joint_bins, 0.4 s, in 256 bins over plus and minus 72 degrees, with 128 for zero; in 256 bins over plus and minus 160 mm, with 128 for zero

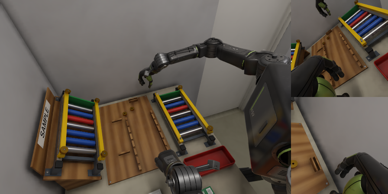R joints 76 50 -79 91 47 -74 67, 601 -297 143, 0 0 -100, 93 -37 0, 36, tips 15 21 124, 24 72 125, 6 72 125, -10 40 66, -21 39 60. L joints 65 72 -74 136 72 -53 12, 355 165 149, 0 -1 -100, -58 81 -1, 35, tips 15 -22 124, 24 -72 125, 6 -72 125, -10 -40 66, -21 -39 59. Torso joints 463. Base. Camera 330 421 782, 26 -67 -70, -95 -31 -6

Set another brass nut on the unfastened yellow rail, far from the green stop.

128 127 128 125 128 129 127 94 128 128 128 128 128 128 128 128 128 128 128 128 128 128 128 128 127 128 126 129 128 127 92 128 128 128 128 128 128 128 128 128 128 128 128 128 128 128 128 129 128 128
